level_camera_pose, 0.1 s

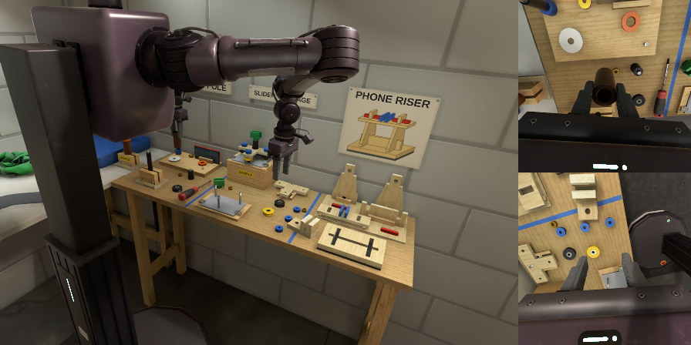R 95 438 893, 0 100 0, -59 0 -80, 50. L -345 462 1290, 1 100 0, 82 -1 -58, 32. Base. Camera 649, 2 44 90, 100 -5 0
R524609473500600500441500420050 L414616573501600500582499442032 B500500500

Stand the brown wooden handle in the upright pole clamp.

L407611563500600500580500440000
